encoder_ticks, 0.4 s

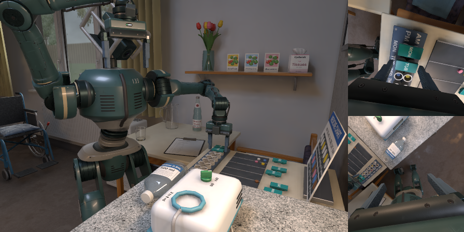R joints 152 20 -110 87 -33 99 -119, 347 -63 1284, 0 0 -100, 0 -100 0, 110. L joints 108 99 -119 131 81 -83 -31, 285 391 902, 0 0 -100, 90 44 0, 66. Torso joints 392. Base. Camera 999 -333 1287, -81 54 -23, 56 83 0
3780,2271,793,3036,1671,3177,696,110,3280,3170,692,3535,2965,1100,1699,66,392,0,0,2048

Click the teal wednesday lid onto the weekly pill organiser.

3779,2271,793,3035,1670,3177,695,110,3290,3116,722,3503,3009,1082,1712,67,392,0,0,2048
